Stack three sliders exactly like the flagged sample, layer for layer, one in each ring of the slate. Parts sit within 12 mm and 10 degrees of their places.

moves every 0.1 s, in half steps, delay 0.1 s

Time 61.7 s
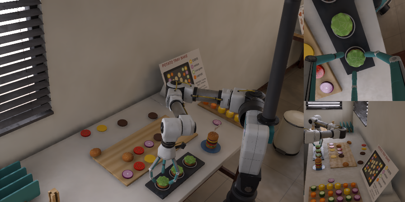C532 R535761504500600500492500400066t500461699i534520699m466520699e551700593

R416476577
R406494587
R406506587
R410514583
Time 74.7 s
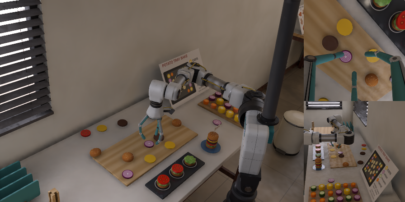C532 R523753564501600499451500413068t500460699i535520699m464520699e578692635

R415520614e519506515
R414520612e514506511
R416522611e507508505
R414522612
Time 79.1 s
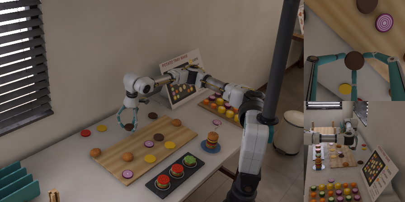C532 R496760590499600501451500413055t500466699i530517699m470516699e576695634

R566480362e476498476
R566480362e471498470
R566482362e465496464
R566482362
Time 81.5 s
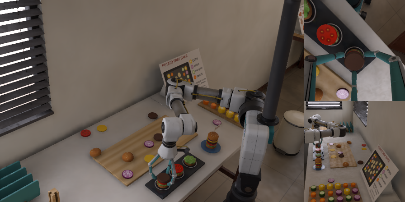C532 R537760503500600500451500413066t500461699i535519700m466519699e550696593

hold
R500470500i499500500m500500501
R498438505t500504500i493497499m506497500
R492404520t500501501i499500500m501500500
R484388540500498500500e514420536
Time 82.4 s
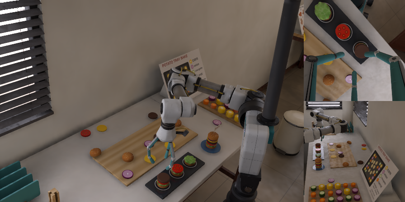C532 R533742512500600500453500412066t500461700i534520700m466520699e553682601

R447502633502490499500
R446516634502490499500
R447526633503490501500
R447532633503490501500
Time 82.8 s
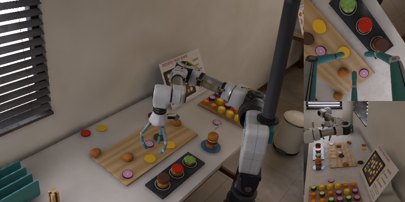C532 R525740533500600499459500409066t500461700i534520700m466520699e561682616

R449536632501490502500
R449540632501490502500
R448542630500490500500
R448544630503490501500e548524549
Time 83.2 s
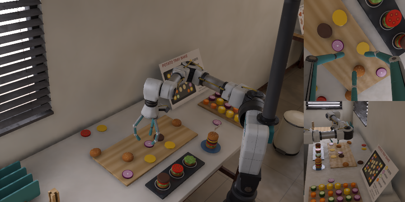C532 R516745554500600499464499407066t500461700i534520700m466520699e570688628

R448544630503490501500
R450544630503490501500
R451542627501490502500
R452540620501490502500
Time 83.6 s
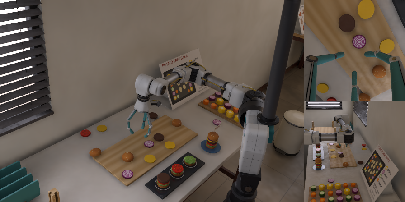C532 R508753575500600500469500405066t500461700i534520700m466520699e577691635

R459536603501490502500
R469532579
R481522550
hold
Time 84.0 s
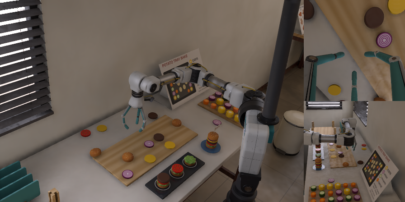C532 R501759593500600499474499403066t500461700i534520700m466520699e581695638

hold
hold
hold
hold
B502503500
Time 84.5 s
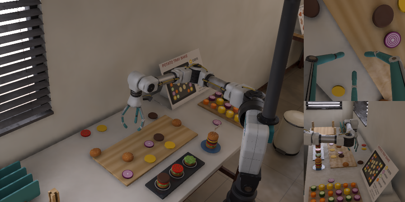C532 R500761596500600500475500403066t500461700i534520700m466520699e582695638

B506512500
B513525500
B519538500
B524548500
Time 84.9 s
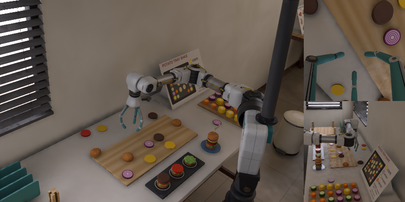C532 R497761594499600499475499403066t500461700i534520700m466520699e577695634

B527554500
B529555500
B528552501
B525547501
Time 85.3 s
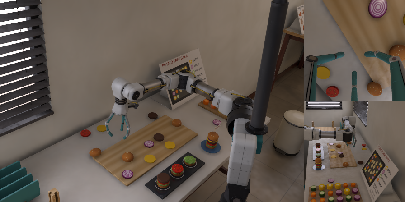C532 R479761574500600500475500403066t500461700i534520700m466520699e560695616

B520538500
B515527500
B508514500
hold
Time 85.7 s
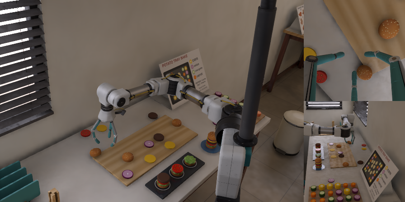C532 R465761560500600500475500403066t500461700i534520700m466520699e548695604

hold
hold
hold
hold
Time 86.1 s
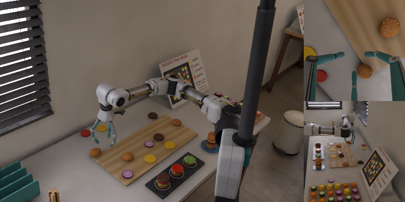C532 R465761561499600500475500403066t500461700i534520700m466520699e548695604

hold
hold
hold
hold
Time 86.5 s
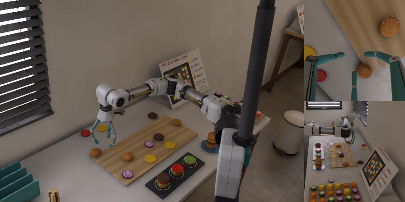C532 R465761560500600500475500403066t500461700i534520700m466520699e547695603

R498498501
R485498515
R465498532
R443498554
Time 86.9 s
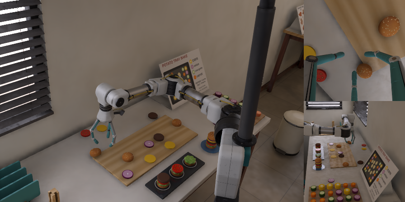C532 R464761561500600500475500403066t500461700i534520700m466520699e547695602

R422500572
R411500584
R406502589
R408502588
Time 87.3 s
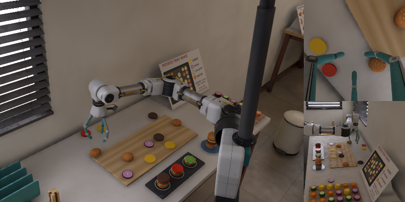C532 R454761571500600499475499403066t500461700i534520700m466520699e542695598

R413504581
R429510568503500501500
R448514552
R469512532
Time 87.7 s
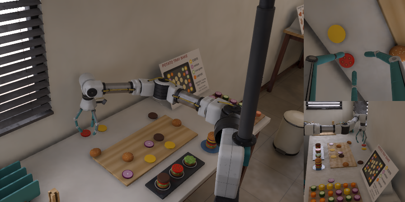C532 R439762585500600499475499403066t500461700i534520700m466520699e532695588

R485506515
hold
hold
hold
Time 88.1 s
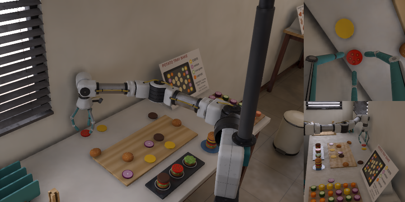C532 R435764589500600500475500403066t500461700i534520700m466520699e528695582

hold
hold
hold
R504496495
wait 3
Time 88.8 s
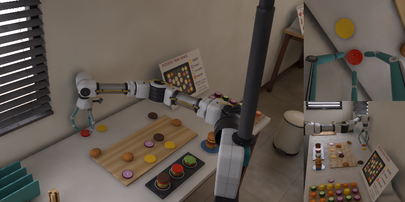C532 R435764589500600500475500403066t500461700i534520700m466520699e528695583

hold
R503516496e497504495
R503536496e496514493
R503544496
R503538496t500503500i497499500m502499500
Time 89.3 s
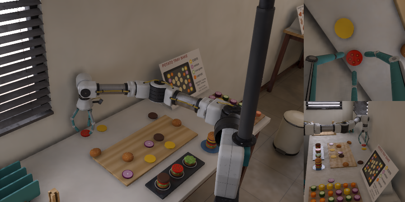C532 R435766589500600500475500403066t500461700i534520700m466520699e528695583

Rt500509500i493496500m507496500
R503508496t500511500i490494500m510494500
Rt500504499i495497499m505497499
Rt500504499i495497499m505497499
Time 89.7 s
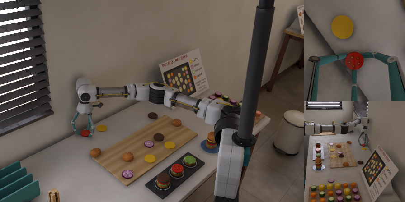C532 R435771589500600500475500403052t500469700i528516700m471517699e528697583

hold
R503496496
R503490496
R504480498
R504464498
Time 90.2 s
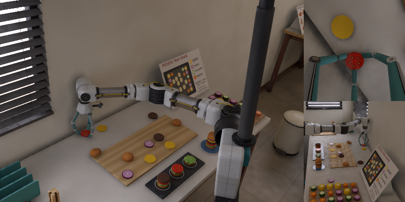C532 R435771588500600500475500403050t500469700i528516699m472516699e528697583

R504452498
R503458496
hold
hold
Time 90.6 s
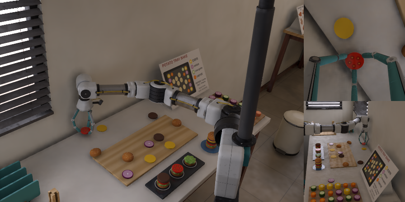C532 R435766589500600500475500403050t500470699i528516699m472516699e528695583

hold
hold
hold
B495498500
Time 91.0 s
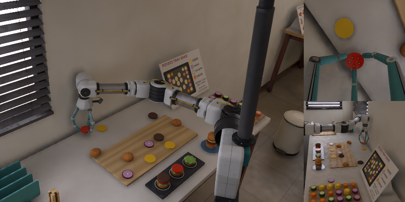C532 R435765589500600500475500403050t500470699i527516699m472516699e528694583

B485493500
B474487500
B464481500
B456477500
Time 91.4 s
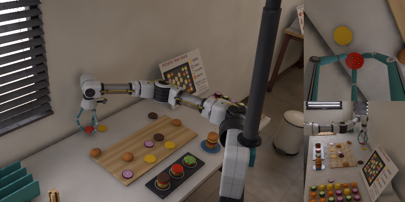C532 R443764589500600500475500403049t500470699i527516699m472516699e534694584

B449474500
B444472500
B440470500
B439470500
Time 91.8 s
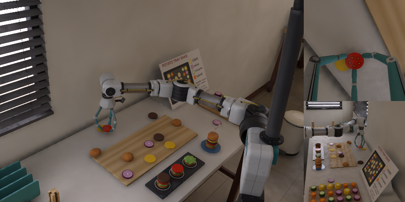C532 R467765594500600500475500403049t500470699i527516699m472516699e557694588

B440470500
B444472500
B449474500
B455477500
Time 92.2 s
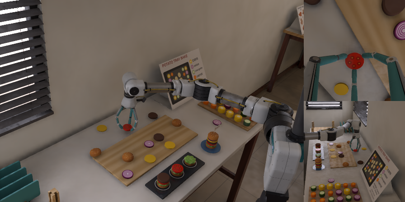C532 R495765599500600500475500403049t500470699i527516699m473516699e584694593

B463481500
B473487500
B485492500
hold
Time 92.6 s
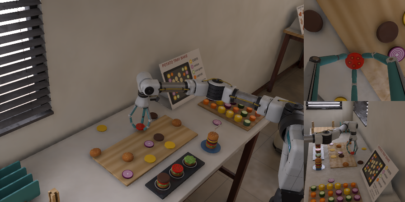C532 R510765602500600500475500403049t500470699i527516699m473516699e602694596

hold
hold
hold
hold
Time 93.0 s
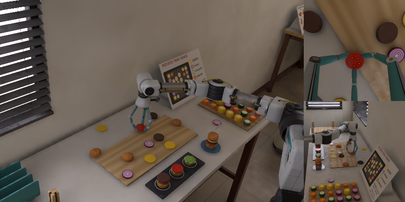C532 R510765601500600500475500403049t500470699i527516699m473516699e603694596

hold
hold
hold
hold
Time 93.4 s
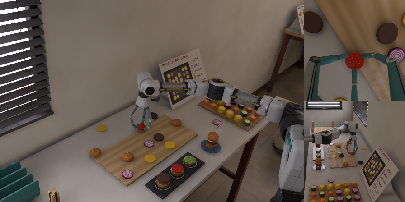C532 R510765602500600500475500403049t500470699i527516699m473516699e603694596

R521488480
R541480461
R568472436
R590472417
R602474405e565500570
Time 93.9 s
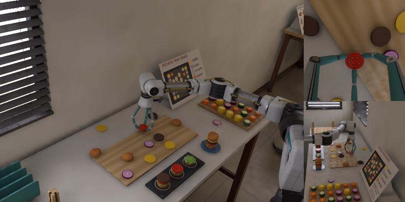C532 R515763597500600500475500403049t500470699i527516699m473516699e608695602

R608474399
R610476396
R610476396
R609480394
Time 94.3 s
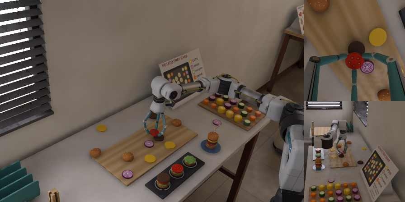C532 R531759583499600501475501403049t500470699i527516699m473516699e618695613

R610480396
R610484396e526498520
R609484396
R609488396
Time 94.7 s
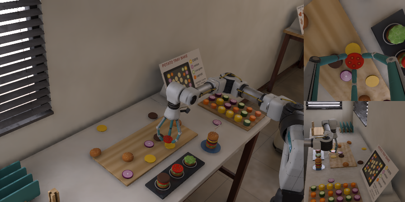C532 R548756566499600501475500403049t500470699i527516699m473516699e624695617

R607494397
R602506402
R594518411
R571532432
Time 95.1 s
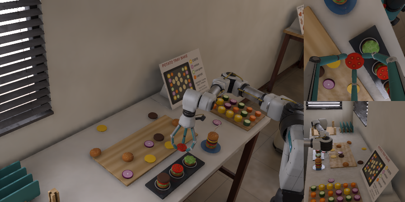C532 R564755550499600501475500403049t500470699i527516699m473516699e625695618

R547538456t500502499i497499499m502498499
R526534475t500501500i499500500m501499500
R511522487t500499500i501500500m499500500
Rt500498500i502500500m499501500
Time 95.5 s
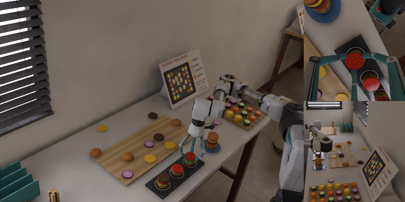C532 R573761542500600500475500403049t500470699i527516699m472516699e624698617

Rt500498500i502501500m498501500
R502500499t500497500i502502500m498502500
Rt500494500i505503500m495503500
Rt500493500
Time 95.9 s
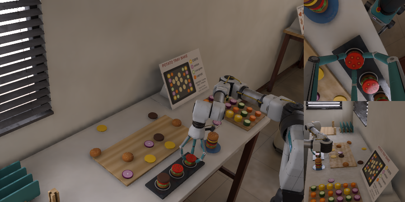C532 R574762541500600500475500403054t500467699i529517699m470517699e624699617

hold
R501498497
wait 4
R500498500
hold
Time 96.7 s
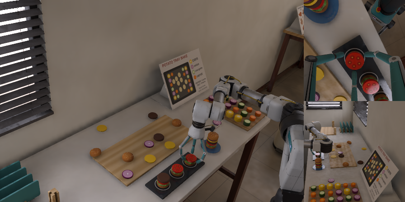C532 R574762541500600500475500403065t500460699i533519699m466519699e624699617

hold
hold
R501498497
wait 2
R497476506500498500500t500499500i502501500m498501500e506482508
R490454521500496500500
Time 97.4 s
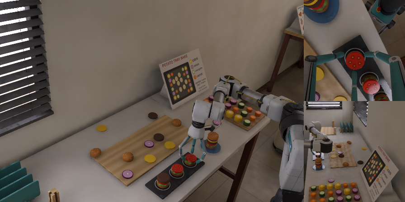C532 R574763542500600500475500403065t500460699i534519699m466519699e624699617

R476442553500486500500t500499500
R462448583500474500500
R448464608500466500500
R444480622500464500500
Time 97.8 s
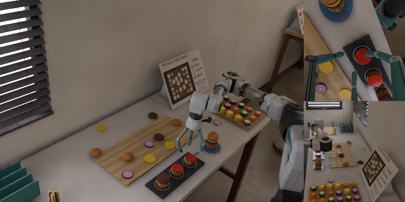C532 R569755550500600500483500401068t500459699i535520699m465520699e627695619

R442492627500466500500
R440498628501468502500
R440504628501468502500
R440508628503468501500e519500510
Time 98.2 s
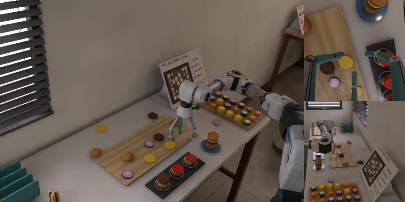C532 R560754570500600499502499400068t500459699i535520699m465520699e633694624

R443512629503468501500e513498507
R443514629503468501500
R442514627501470502500
R442516627501470502500
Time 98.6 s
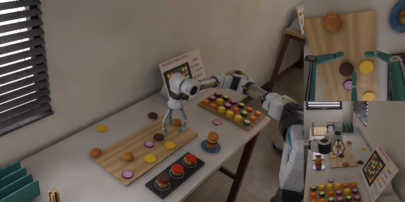C532 R551756591501600499519499402068t500459699i535520699m465520699e635694625

R440516628501470502500
R442516627501468502500
R442516627503468501500
R441516625504466503500
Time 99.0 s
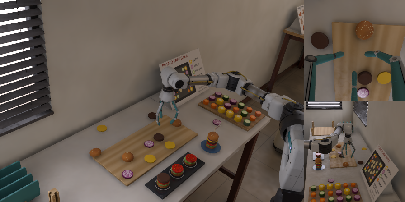C532 R541759611501600499535498406068t500459699i535520699m465520699e633695623

R444518622504464503500
R449518614504464503500e434494455
R458518596503470501500
R466518574503478501500
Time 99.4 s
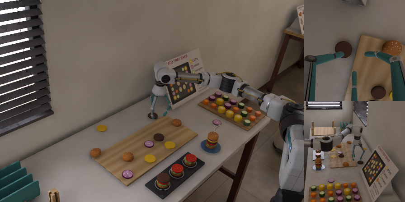C532 R532762631501600499552499415068t500459699i535520699m465520699e625695618

R480510544
R490504521
hold
R502498499501498502500
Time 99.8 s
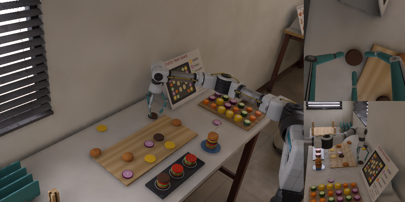C532 R528765639501600500558499418068t500459699i535520699m465520699e617694612

hold
hold
R503496496
R502498495
R503516496
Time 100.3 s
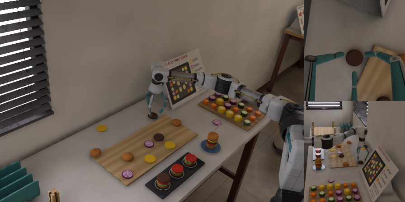C532 R528765639500600500559500419068t500459699i535520699m465520699e618695612

R503534496
R503540496
R503534496t500503500i498499500m502499500
R503520496t500508500i493496500m507496500
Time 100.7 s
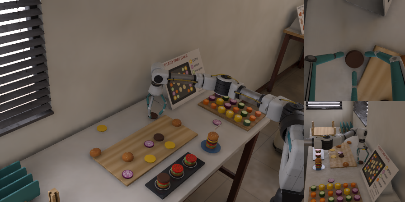C532 R528769639500600500559500419068t500459699i535520699m465520699e617697612

Rt500501500i499500500m501500500
Rt500504499i494497499m506497499
R503496496t500504499i494497499m506497499
R503490496
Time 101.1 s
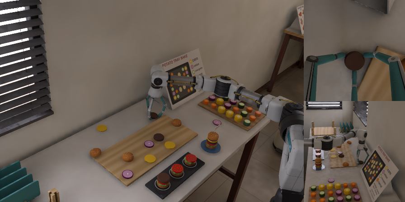C532 R528771639500600500559500419059t500464699i531518699m469518699e617698612

R503480496
R503462496t500503500
R505452497
R503458496
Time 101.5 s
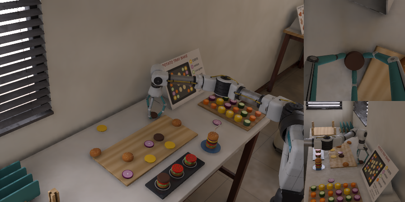C532 R528770639500600500558500419055t500466699i529517699m471517699e618697612

R503474496
R503488496
hold
hold
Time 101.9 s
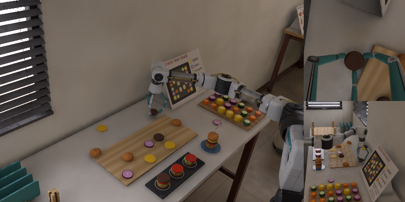C532 R528765639500600500558500419055t500466699i529517699m471517699e618695612

hold
hold
R504496495
hold
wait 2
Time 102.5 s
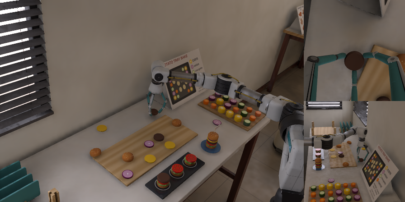C532 R528765639500600500558500419055t500466699i529517699m471517699e618695613

hold
R514494475
R527490448e536502531
R542486415e557502545
R552482392
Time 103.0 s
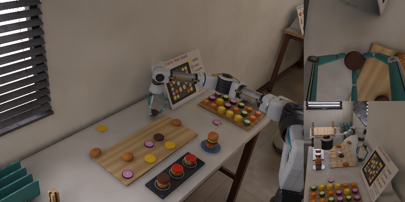C532 R530764636500600500559500419055t500466699i529517699m471517699e620695615

R557480376
R560478368
R562478367
R564476368
